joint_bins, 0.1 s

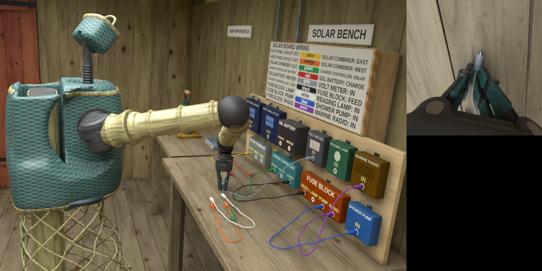R joints 110 36 54 115 95 57 -168, 665 -93 20, 5 8 -100, 87 -49 0, 14. Torso joints 653. Base. Camera -95 -1675 726, 36 90 -26, 93 -36 5

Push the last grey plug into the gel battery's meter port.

132 129 129 130 131 130 131 0 128 128 128 128
